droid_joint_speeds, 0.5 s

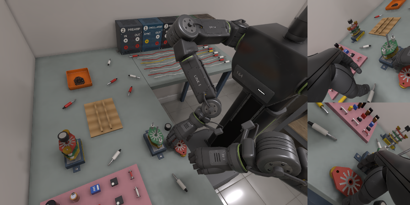R joints 100 3 -123 108 52 -70 120, 457 52 36, 0 0 -100, 100 -1 0, 68, tips 13 -1 105, 18 79 105, 3 79 106, -11 80 102, -23 80 90. L joints 65 61 -58 117 77 -64 32, 498 171 172, -10 -22 -97, -91 42 -1, 16, tips 13 -20 105, 13 -59 106, 5 -36 62, -8 -34 55, -18 -32 50. Torso joints 696. Base. Camera 738 275 619, -34 -59 -73, -91 41 9

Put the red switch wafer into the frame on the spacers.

[-0.04, -0.01, -0.02, -0.03, -0.04, 0.00, 0.01, 0.16, 0.000, 0.000, 0.000, 0.000, 0.000, 0.000, 0.000, 0.000, 0.000, 0.000, 0.000, 0.000, 0.000, 0.000, 0.000, 0.00, 0.00, 0.00, 0.00, 0.00, 0.00, 0.00, 0.81, 0.000, 0.000, 0.000, 0.000, 0.000, 0.000, 0.000, 0.000, 0.000, 0.000, 0.000, 0.000, 0.000, 0.000, 0.000, 0.000, 0.000, 0.000, 0.000]
